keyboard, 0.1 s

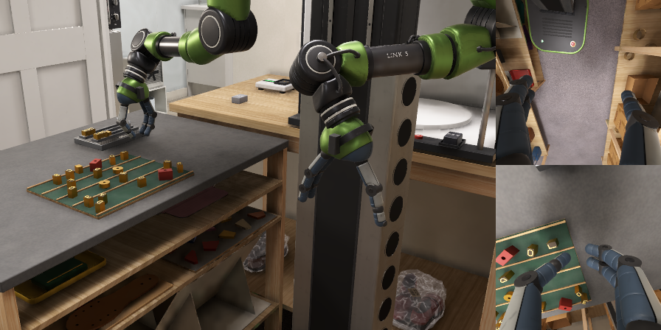R -302 453 1444, 6 100 5, 71 -8 70, 22, tips 0 -20 146, 12 18 146, -12 19 147. L 162 394 846, 0 100 0, 73 0 -68, 126, tips 0 75 145, 12 -74 147, -12 -74 147. Base. Camera 533, 0 36 93, 100 0 0

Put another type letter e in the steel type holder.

R> d20 s18 q7
